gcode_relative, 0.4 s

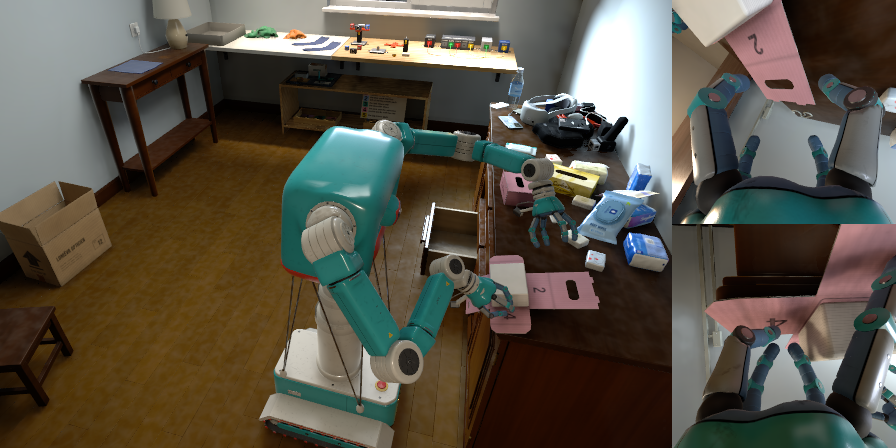R 494 -72 34, 81 15 -56, 30 72 63, 17, tips 0 -14 123, 100 0 105, 0 16 123, -17 0 123. L 610 134 141, 37 -60 -71, -20 69 -69, 94, tips 0 54 123, 54 0 123, 0 -54 123, -54 0 123. Base. Camera 299 -1032 924, -24 78 -58, 96 29 0

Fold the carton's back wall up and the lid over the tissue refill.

T1 G91 G1 X0.0 Y0.0 Z0.0 A0.0 B0.0 C0.0 S17.0
T2 G91 G1 X29.7 Y-6.4 Z-30.5 A-12.3 B-6.3 C2.1 S94.8
